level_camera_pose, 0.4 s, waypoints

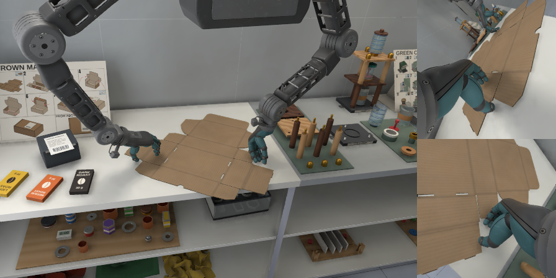R 226 741 998, 21 89 -41, -41 46 78, 32, tips 15 21 124, 21 68 124, 4 69 124, -12 73 122. L -195 741 998, 7 94 32, -88 21 -42, 59, tips 11 -10 124, 21 -84 125, 4 -85 125, -12 -85 122. Base. Camera 762, 3 55 84, 100 -5 0
R557685500521589459459546578032t500500500i500500500m500500500r500500500 L451685499507594532412521458059t500500500i500500500m500500500r500500500 B500500500

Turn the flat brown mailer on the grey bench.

R555686502521589459458546578039i501508502m500506502r500501500 L454687493508594533412522458060t507501501
